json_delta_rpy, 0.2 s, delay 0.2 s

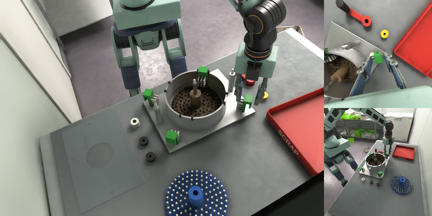R 548 302 938, 0 0 -100, 45 89 0, 42. Base. Camera 1020 76 1578, -60 -5 -80, 11 98 -14

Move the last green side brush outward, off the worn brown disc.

{"arm": {"position": {"x": -0.1, "y": -0.1, "z": 10.1}}}
